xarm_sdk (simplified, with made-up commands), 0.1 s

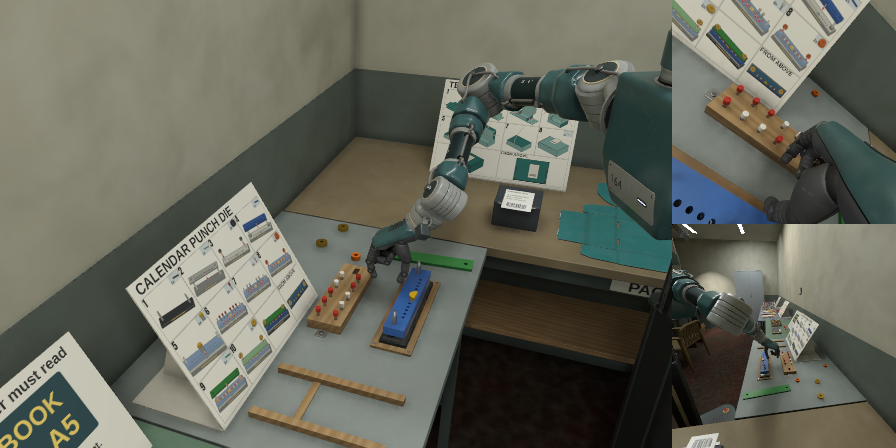R 431 -263 877, 0 1 -100, 89 -45 -1, 26, tips 15 19 125, 15 78 126, 6 44 74, -10 41 66, -21 39 59. Base. Camera 676 831 1632, -10 -87 -49, -99 12 0
arm.set_servo_cartesian([431.3, -263.2, 877.4, -179.7, -0.7, 63.3])
arm.set_gripper_position(234)
arm.move_thumb(15.1, 19.5, 124.5)
arm.move_index(15.2, 78.2, 125.8)
arm.move_middle(5.9, 43.7, 74.3)
arm.move_ring(-9.6, 40.6, 66.4)
arm.move_little(-21.0, 38.8, 59.4)
base.move(0.0, 0.0, 0.0)

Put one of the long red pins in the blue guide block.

arm.set_servo_cartesian([452.9, -285.9, 876.7, -180.1, -0.7, 62.8])
arm.set_gripper_position(121)
arm.move_thumb(15.1, 27.5, 124.5)
arm.move_index(15.2, 65.2, 125.8)
arm.move_middle(6.0, 43.7, 75.1)
arm.move_ring(-9.6, 40.6, 66.6)
arm.move_little(-21.5, 38.9, 58.6)
